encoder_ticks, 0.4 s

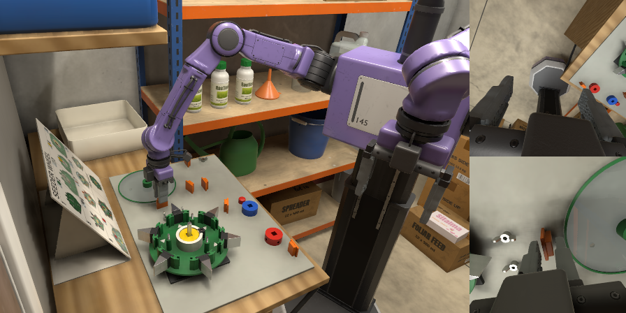R joints 121 41 -8 83 -14 -38 8, 456 -520 52, 0 0 -100, -31 -95 0, 23. L joints 156 -2 18 83 20 -87 44, 525 124 422, 0 0 -100, 0 -100 0, 94. Torso joints 829. Base. Camera 1067 184 770, -70 -49 -52, -61 79 7
3422,2516,1959,2994,1885,1620,2142,23,3826,2024,2248,2996,2278,1054,2549,94,829,0,0,2048

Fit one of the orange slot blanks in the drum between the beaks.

3420,2515,1958,2995,1886,1622,2143,0,3826,2023,2248,2995,2278,1054,2549,94,829,0,0,2048
